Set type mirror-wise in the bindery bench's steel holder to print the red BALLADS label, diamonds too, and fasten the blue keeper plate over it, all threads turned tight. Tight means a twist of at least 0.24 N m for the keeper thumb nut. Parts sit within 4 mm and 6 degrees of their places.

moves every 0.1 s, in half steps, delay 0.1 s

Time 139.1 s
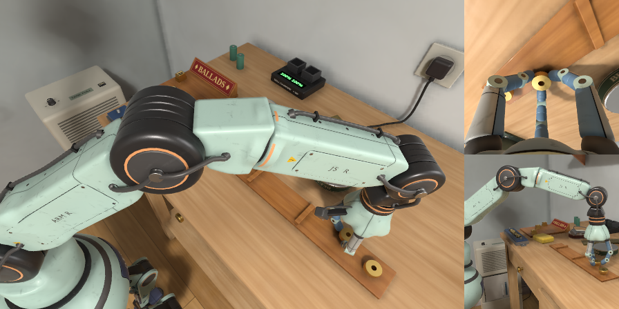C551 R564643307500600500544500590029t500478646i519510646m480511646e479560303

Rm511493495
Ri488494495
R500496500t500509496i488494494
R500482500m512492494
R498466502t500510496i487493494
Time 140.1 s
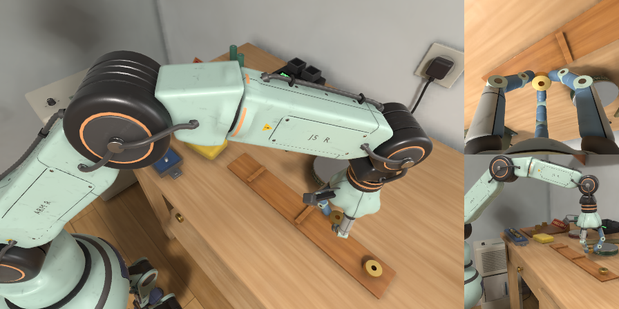C551 R553632314501600500523500597028t500478646i519510646m480511646e471551305

R388488568500432502500
R386488570500430502500
R386486570500430502500
R387486572500430502500
R387488572500430502500
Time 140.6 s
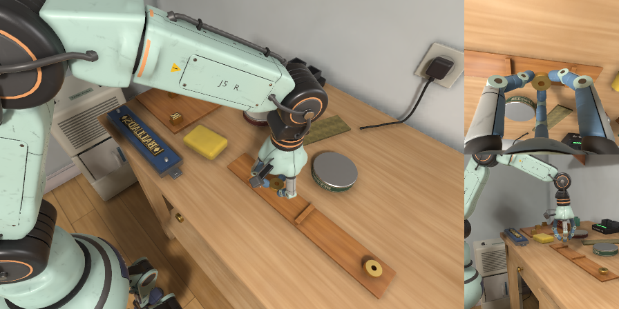C551 R522628333500600500459500591028t500478646i519510646m480511646e446533311

R386490572500430502500
R388492570500430502500
R388492570500430502500
R389494572502430502500
R389496572502430502500
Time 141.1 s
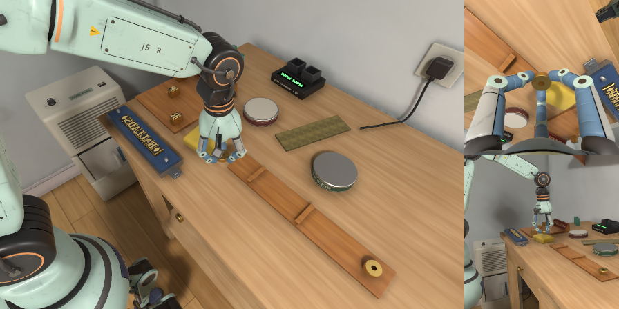C551 R491626353500600499411501545028t500478646i519510646m480511646e426525311

R387498572500430502500
R387498572500430502500
R387500574502430502500
R389502574502432502500
R389504572500432502500
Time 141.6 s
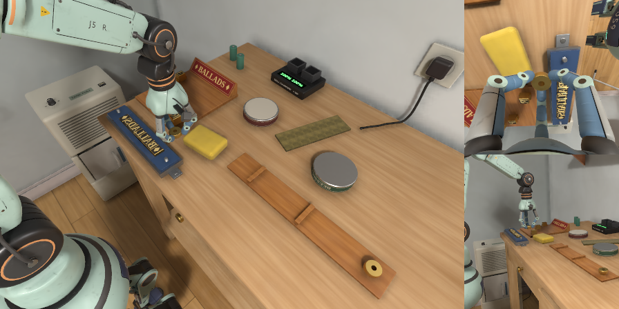C551 R459626372501600500402500480028t500478646i519510646m480511646e416523308

R389504574500430502500
R389504574502430502500
R387506574502432502500
R387506574500432502500
R396506569500436502500
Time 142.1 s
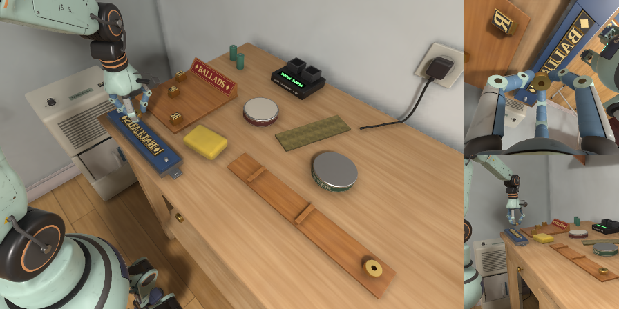C551 R428627391501600499435500424028t500478646i519510646m480511646e415524314

R404506566502440504500
R422508554502452504500
R437512541500462502500
R463518526500478500500
R485520512502492502500
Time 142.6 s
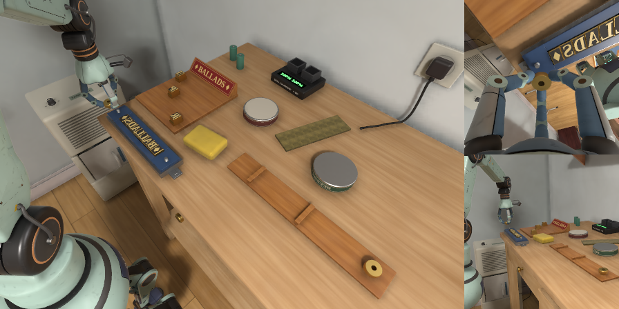C551 R406630405501600499477499403028t500478646i519510646m480511646e412527327

R496512504502498502500
hold
R500500500
Rm514490493
hold
hold
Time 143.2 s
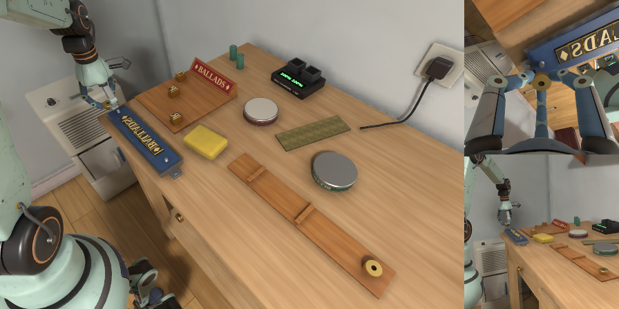C551 R405632406500600500479500402028t500478646i519510646m480511646e411528329

R510504503
R517508506
R519508506
R520508504
R512508503
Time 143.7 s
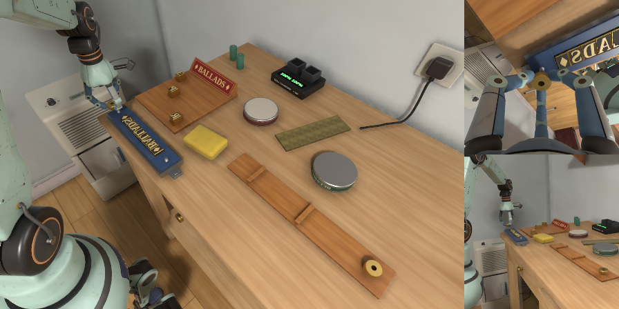C551 R408633407500600500479500402028t500478646i519510646m480511646e412529330

R506508501
R502508500
R500506500
R500504500
hold
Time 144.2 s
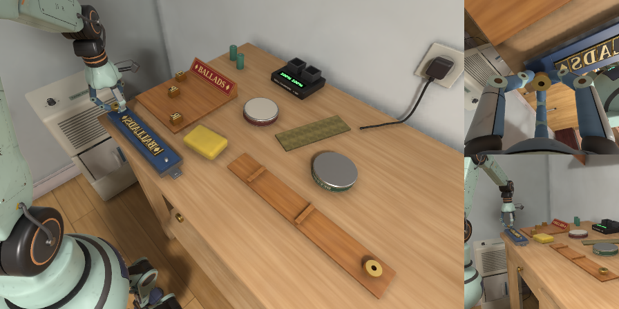C551 R410635407500600500479500402028t500478646i519510646m480511646e412529331

hold
Rt500511496i488492494m515490492
R502498500502506498500
R502498500502536498500
R502498500500570500500
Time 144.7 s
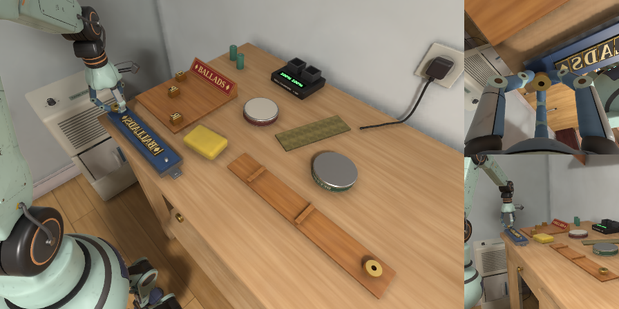C551 R410636407500600500477500403028t500478646i518510646m480511646e412529331

R502498500500594502500
R502500500500606500500
R500500500500608500500
R500498500500608500500
R502498500500608500500
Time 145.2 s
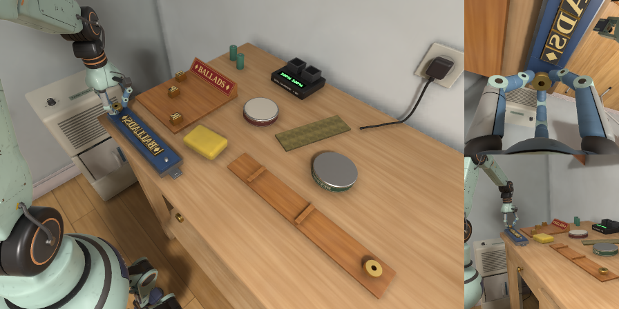C551 R410636407500600500412500453028t500478646i519510646m480511646e412529331

R502500500500608500500
R502500500502610500500
R500498500502608502500
R500498502500608502500
R502500502500608500500
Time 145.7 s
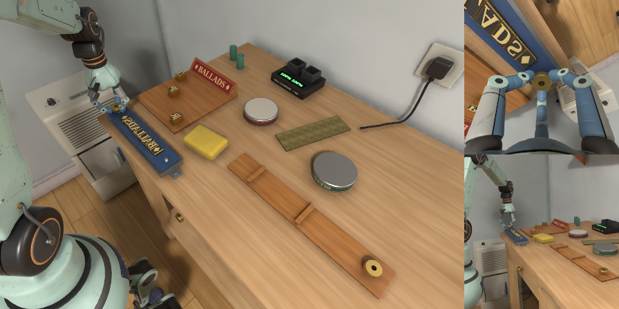C551 R409636407500600500414500551028t500478646i519510646m480512645e412529331

R502500500500606500500i486492493
R500498500502608500500
R500500502502608500500
R502500502500608502500
R502498502500608502500i485494493m513489493
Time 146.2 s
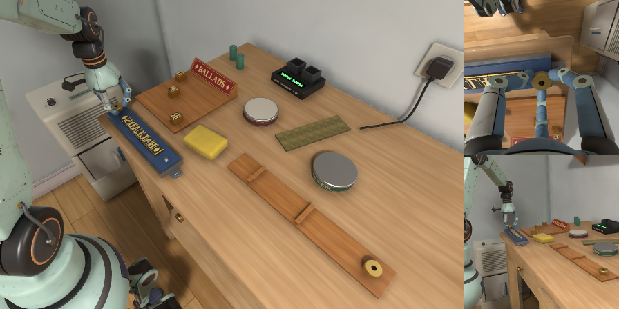C551 R409636407500600500498500600028t500478646i520509646m481511645e412529331

R502500502500608500500
R502500500502608500500
R502498500502608500500
R502500500500608500500
R502500502500608500500
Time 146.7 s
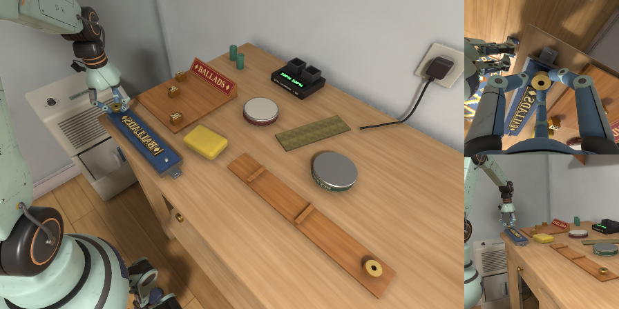C551 R410636407500600500584500554028t500477646i519510646m481511645e412529331

R502498500502606500500
R502500500502606500500
R502500500500610500500
R502498500500610500500
R502500500500606500500
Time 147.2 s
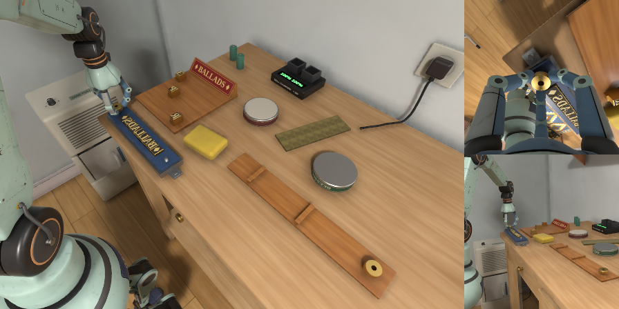C551 R410636407500600500589500455028t500478646i519510646m480510646e412529332

R502500500500604500500i488493494
R502498500500586500500
R502500500502562500500
R502500500502532500500
R502498502500510500500
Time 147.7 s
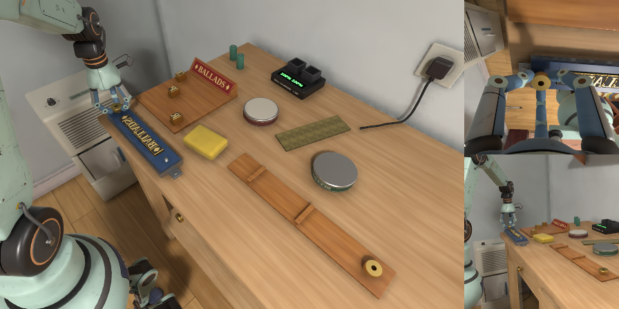C551 R410636407500600500526500403028t500478646i518510646m480510646e412529331

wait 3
R502496500
hold
hold
R502498502t500509496i491494496m512493494
R502500502500492498500t500503499i497498499m504498499
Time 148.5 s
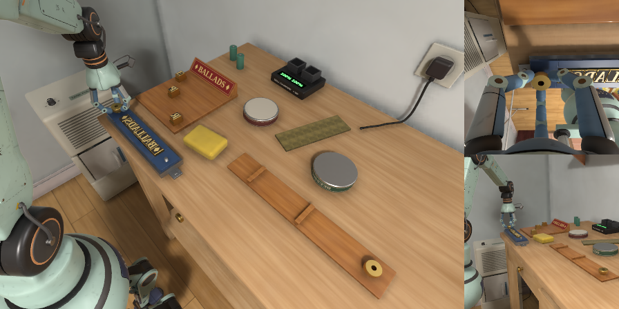C551 R410636407500600500521500402028t500478646i518510646m479510646e413529331

R502500502500460498500t500499500i501500500m499500500
R500500500500426500500t500496500i503501500m498501500
R500500500500404500500t500495500i504502500m497502500
R500500500500394500500t500497500
R500500500500390500500i502501500
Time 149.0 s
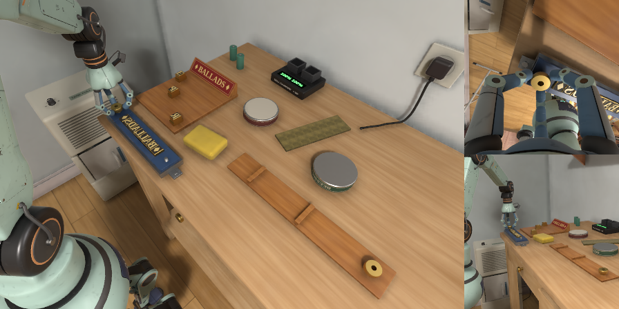C551 R410636407500600500571500430036t500473646i521512646m476512646e412529331

R500500500500390498500t500499500i502501500m500501500
R500500500500392498500i502501500m500501500
R498500500498390500500t500499500
R498500500498390500500t500499500
R500500500500390500500
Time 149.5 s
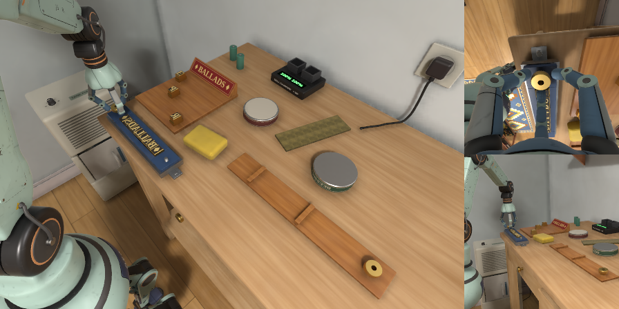C551 R410636407500600500597500526040t500472646i524514646m475514646e412529331

R500500500500392500500
R500500500500392500500
R500500500500392500500
R500500500500390500500
R500500500500390498500
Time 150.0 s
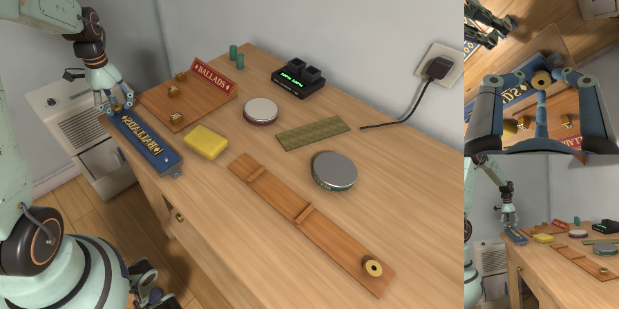C551 R410636407500600500527500596040t500471646i524514646m475514646e412529331

R500500500500392498500
R500500500498392500500
R500500500498392500500
R500500500500390500500
R500500498500392498500
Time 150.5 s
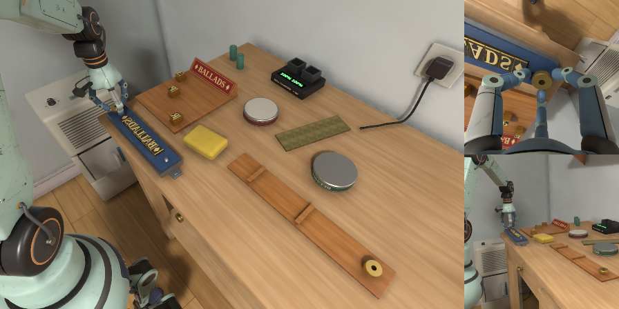C551 R410636407500600500431500572040t500471646i524514646m475514646e412529332

R500500498500392498500
R500500500500390500500
R502500502500390500500
R502500500500392500500
R500500500500392498500
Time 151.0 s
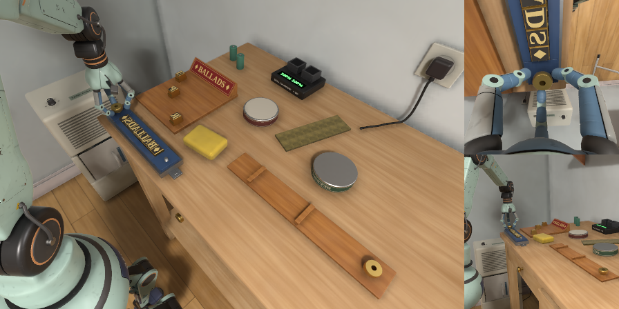C551 R410636407500600500403500477041t500471646i524514646m475514646e412529331

R498500500500392498500
R498500500500392500500
R500500500500394500500t500506500i495498500m505498500
R502500500500414500500t500501500i498499500m502499500
R500500500500438500500t500505499i494497498m506497498
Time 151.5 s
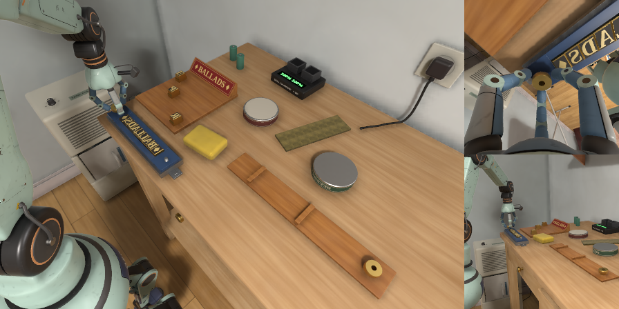C551 R410636407500600500467500406036t500474646i523513646m477513646e412529331

R500500500500466500500t500505500i496498500m500501500
Rt500504500m500501500
Rt500501501i502501501
Rt500501499i498498499m504498499
R500500500500506500500t500504498i495497497m507496498
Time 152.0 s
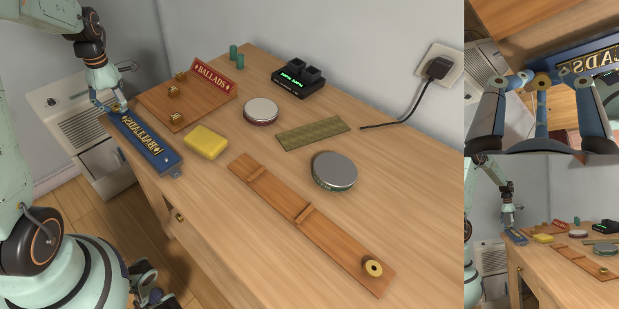C551 R410636407500600500487500401032t500477647i520512647m477513646e412529331

R500500500500538500500t500502498i497498498m505497498
R500500500500572500500t500503498i496498498
R500500500500594500500t500503499
R500500500500604500500t500504499i495497498m505497498
R500500500500606500500i494497498m506496498
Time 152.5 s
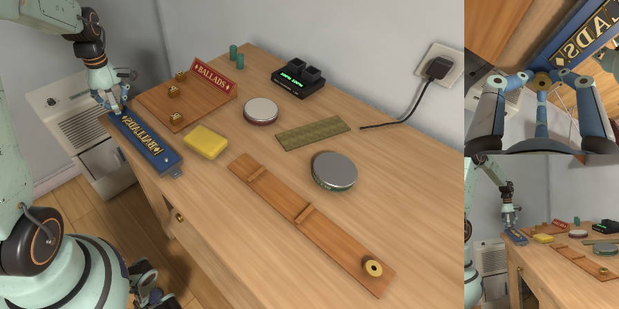C551 R410636407500600500435500424030t500478646i520511646m479512646e412529331

R500500500500608500500t500505498i493496497m507495497
R500500500500610500500
R500500500500610502500
R500500502500610502500
R502500502500610500500
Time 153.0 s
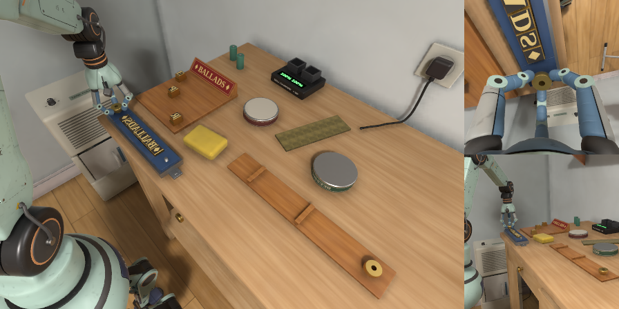C551 R410636407500600500401500516029t500478646i520511646m480512646e412529332

R502500502500610500500i492497497
R500500500502608500500
R502500500502608500500
R502500502500610500500m505495497
R502500502500610502500
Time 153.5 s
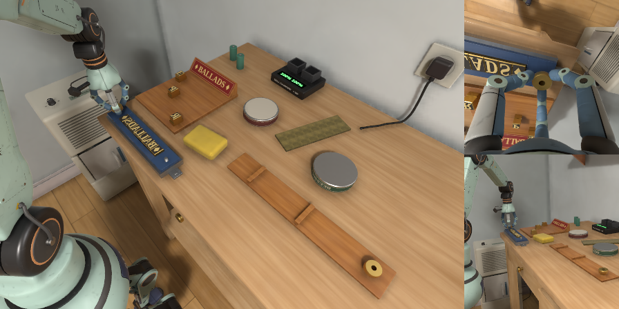C551 R410636407500600500463500593029t500478646i520511646m481512646e412529331

R502500502500610502500
R502500500500610500500
R502500500500610500500
R502500500502610500500
R502500500502610500500
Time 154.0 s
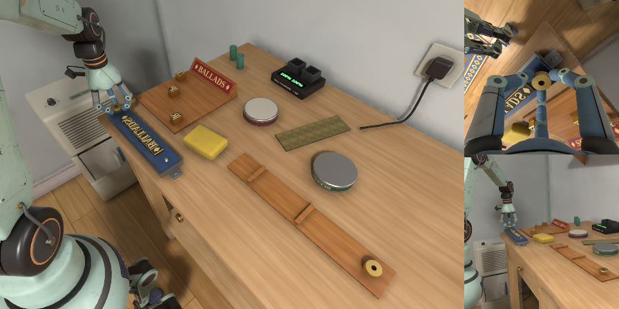C551 R409637407500600500562500578029t500477646i520510646m480511645e412529332

R502500500500608500500
R502500500500608500500
R502500500500610500500
R502500500500610500500
R502500500500608500500
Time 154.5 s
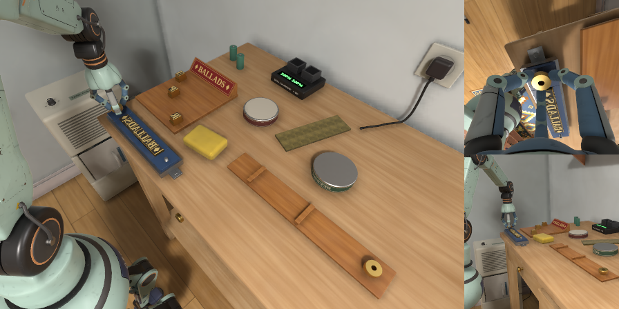C551 R410637407500600500599500487029t500477646i519510645m480511645e412529332

R502500500500610500500
R500500500502610500500
R500500500502606500500
R500500500500586500500
R500500500500564500500
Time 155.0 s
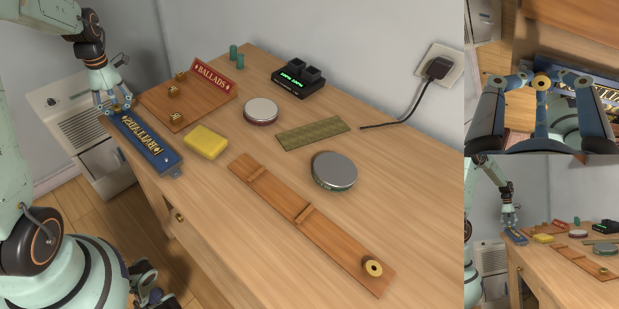C551 R410637407500600500542500409029t500477646i519511645m479511645e412529332

R500498500500534500500
Rt500503499i497499499m504497499
hold
Ri497498499
Rt500502499i497498499m503498499
Rt500501500i499499500m501499500
R500500500500492500500t500499500i501501500m499501500
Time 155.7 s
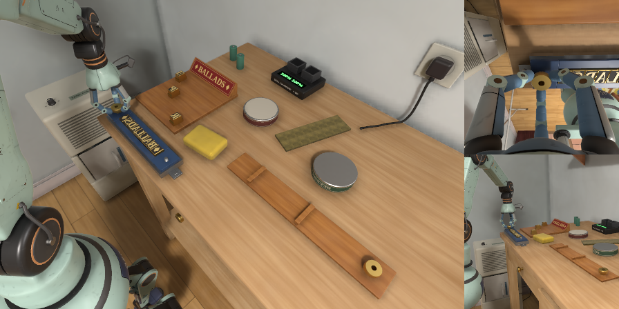C551 R410637407500600500521500402030t500477646i519511646m479511646e412529332

R500500500500462500500t500497500i503502500m497502500
R500500500500428500500
R500500500500406500500t500498500
R500500500500396500500t500498500i502501500
R500500500500390500500t500498500i502501500m500501500
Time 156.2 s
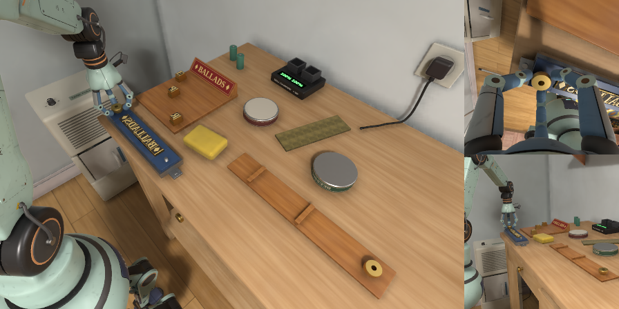C551 R410636407500600500563500423037t500474646i522513646m476513646e412529332

R500500500500390500500
R502500500500390498500i502501501
R502500500500390498500t500499501
R500500500500390500500m499501500
R500500500498392500500
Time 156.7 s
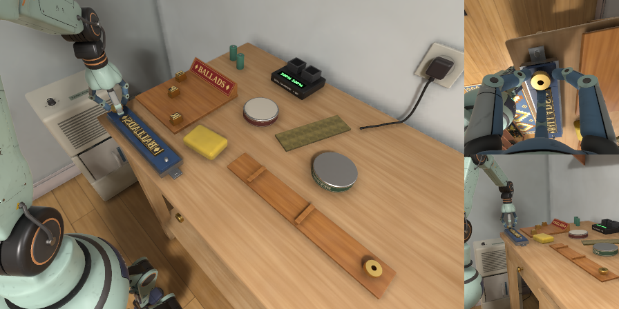C551 R410636407500600500599500516040t500472646i525515647m476514646e412529331

R500500500498392500500
R500500500500392500500
R500500500500390500500
R500500500500390498500
R500500500500390498500
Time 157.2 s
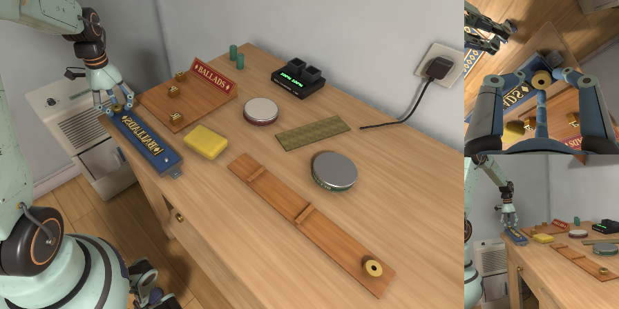C551 R410636407500600500537500593042t500471647i525515647m475514646e413529332

R500500500500390500500
R500500500500390500500
R500500500500392500500
R500500500498390498500
R500500500498390498500
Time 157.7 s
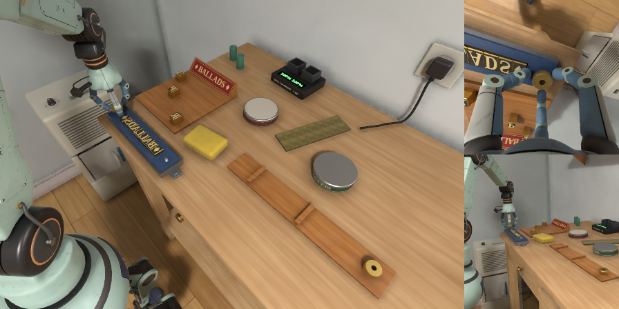C551 R410636407499600500439499579042t500471647i525515647m475514646e413529331

R498500500500392500500
R500500500500390500500
R500500500500390500500
R500500500500392500500
R500500500500390498500
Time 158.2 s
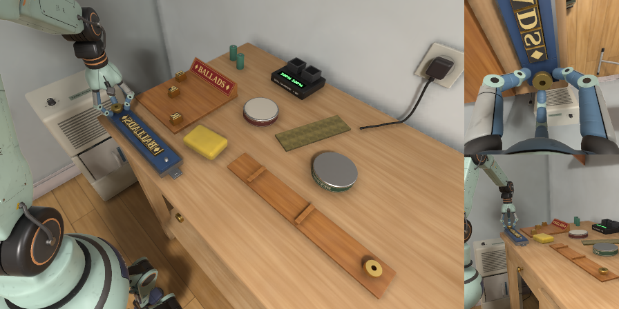C551 R410636407500600500401500487042t500471647i525515647m475514646e412529332

R500500500500392498500
R500500500500392500500
R500500500500394500500t500506500i495497500m504498501
R500500500500414500500m509495501
R500500500500438500500t500506499m509495500
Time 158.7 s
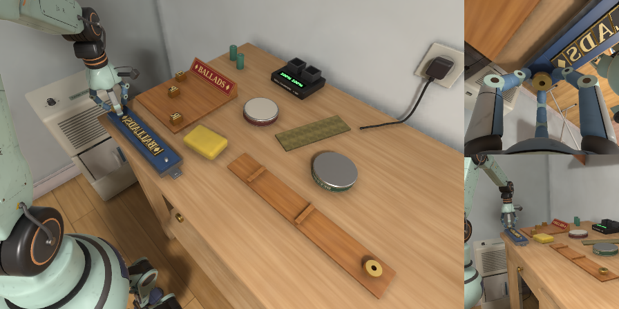C551 R410636407500600500460500408040t500472647i524514647m475514646e412529332

R500500500500466500500t500506500i495497500m505497500
Rt500501500i497498500m503499499
Rt500504499i495497498m507496497
Rt500505497i493496496m510495495
R500502500500506500500
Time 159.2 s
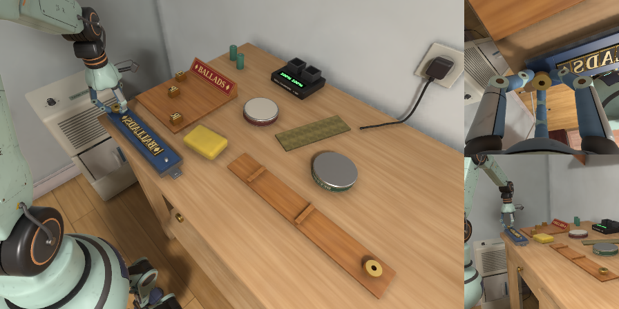C551 R410636407500600500488500401030t500478647i520512647m479511648e412529332

R502500500500536500500m509496496
R502500500500572500500
R502500500500594500500t500505498
R500500500500604500500t500506498i492496497m510494496
R500500500500608500500t500507498m511493496
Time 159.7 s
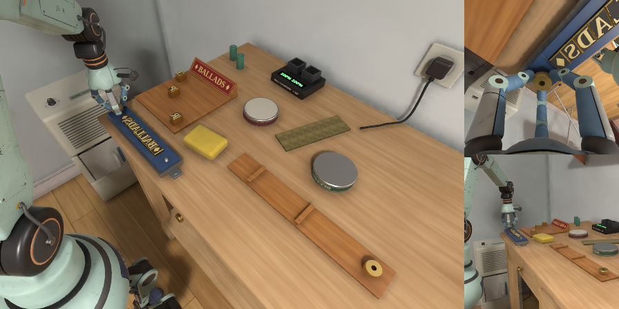C551 R410637407500600500436500423029t500478646i520511646m480512647e412529332

R502500500500608500500i491496496m511493495
R502500500500610500500t500507497i490496496
R500500500500610500500
R500500500500610500500m510492495
R500500500500610502500
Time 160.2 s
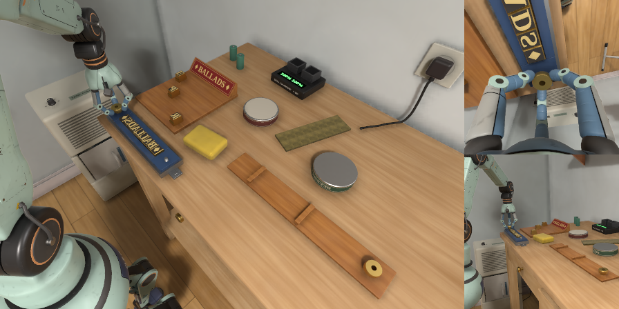C551 R410637407500600500401500516029t500479646i520511647m481512647e412529332

R500500500500610502500
R502500500500608500500
R500500502500608500500
R500500502500610500500
R502500500500610500500
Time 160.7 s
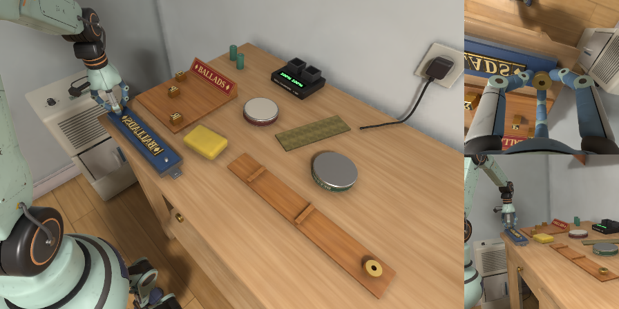C551 R410637407500600500463500593029t500478646i520511646m481511647e412530332

R502500500502610500500
R502500500502610500500
R502500502500608500500
R502500502500610502500i489498496m509493496
R502500500502608500500
